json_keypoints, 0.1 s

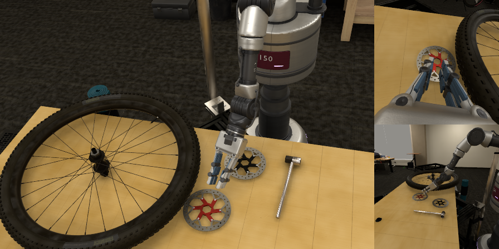R 743 -75 86, 73 -22 -65, -28 -96 0, 22. Camera 1417 185 1080, -64 -31 -70, -31 94 -14
{"arm": {"points": [654.8, -49.5, 163.9, 748.4, -55.3, 86.1, 736.7, -95.5, 86.2]}}

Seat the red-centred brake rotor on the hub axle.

{"arm": {"points": [681.4, -60.6, 154.4, 775.5, -65.2, 77.2, 764.3, -105.6, 77.2]}}
